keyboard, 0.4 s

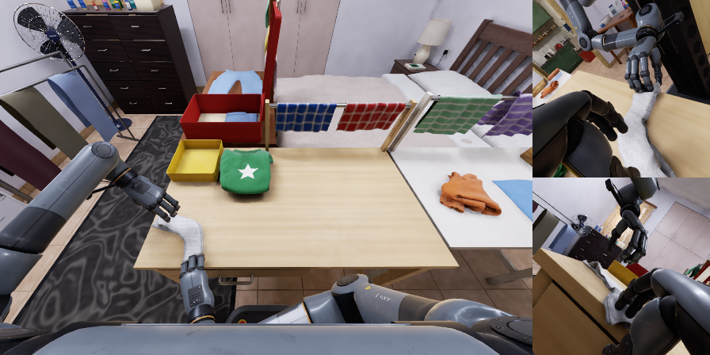R -220 619 133, -24 82 52, -29 -57 77, 47, tips 17 16 123, 26 78 124, 6 79 125, -15 79 121. L -344 537 294, 9 99 -4, -92 10 38, 45, tips 17 -16 123, 26 -78 125, 6 -78 124, -15 -78 121. Base. Head 0 50. Camera 1400, 0 77 64, 100 0 0

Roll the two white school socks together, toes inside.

R> a2 r1 w3 i8 e1 j3 x9 thumb 0 6 0 index 0 -5 0 middle 0 -5 0 ring 0 -7 0
